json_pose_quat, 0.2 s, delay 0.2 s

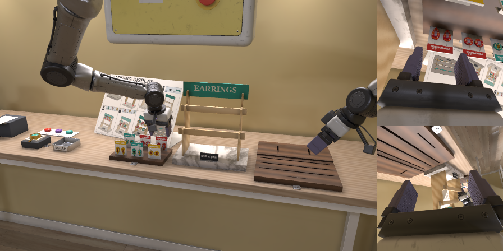R 240 -362 154, 26 52 -82, -89 45 0, 94. L 413 202 81, 33 -1 -94, 3 100 0, 59. Base. Camera -703 -172 508, 92 21 -32, 23 -97 0
{"right": {"position": [0.240, -0.362, 0.154], "rotation": [0.255, -0.499, 0.812, 0.160], "gripper": 0.094}, "left": {"position": [0.413, 0.202, 0.081], "rotation": [0.169, 0.013, 0.985, -0.003], "gripper": 0.059}, "base": [0.000, 0.000, 0.000]}

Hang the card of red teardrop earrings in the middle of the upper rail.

{"right": {"position": [0.240, -0.362, 0.155]}, "left": {"position": [0.415, 0.202, 0.074], "rotation": [0.170, 0.013, 0.985, -0.004]}}
